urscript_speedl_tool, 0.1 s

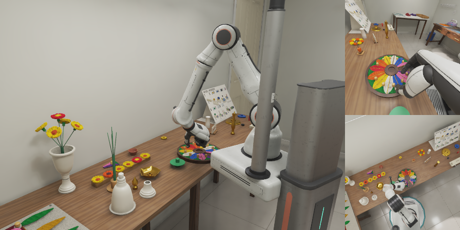R 128 579 1357, -15 89 42, 94 1 33, 27, tips 21 32 177, 22 100 178, 9 61 103, -14 56 92, -30 55 84. Base. Camera 681, 0 29 96, 100 -1 0

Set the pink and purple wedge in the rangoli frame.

speedl(in_tool([0.083, -0.201, 0.002, 0.28, -0.05, -0.59]), a=5)
rq_move(204)
set_thumb([0.000, 0.000, 0.000])
set_index([0.000, 0.000, 0.000])
set_middle([-0.001, 0.006, 0.012])
set_ring([0.000, 0.005, 0.010])
set_little([0.000, 0.000, 0.000])
set_base([0.000, 0.000, 0.00])
